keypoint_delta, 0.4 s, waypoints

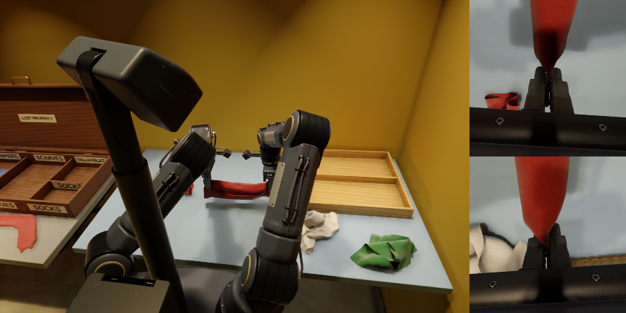R 89 741 872, 3 100 0, 17 0 99, 5. L -153 741 914, 0 100 0, -17 0 -99, 5. Base. Camera 1634, -4 56 83, 100 7 0

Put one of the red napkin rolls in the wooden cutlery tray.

R550496480519500501517500492 L559496478501501496503501505 B500501500
